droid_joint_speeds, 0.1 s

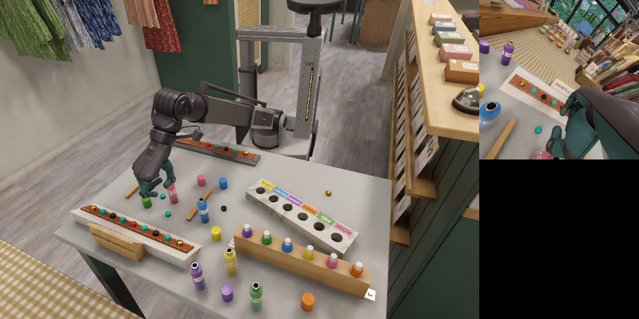R joints 5 121 304 -6 -85 9, 826 -77 85, -1 0 -100, 96 -27 -1, 7, tips 17 29 104, 18 67 105, 6 36 87, -9 31 78, -18 32 70. Torso joints 240. Base. Camera 1221 309 581, -73 -29 -62, -34 94 -5

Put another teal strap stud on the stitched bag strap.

[-0.01, -0.17, -0.054, -0.01, 0.17, 0.02, 0.92, 0.000, 0.000, 0.000, 0.000, 0.000, 0.000, 0.000, 0.000, 0.000, 0.000, 0.000, 0.000, 0.000, 0.000, 0.000, 0.000, 0.000, 0.000, 0.00]
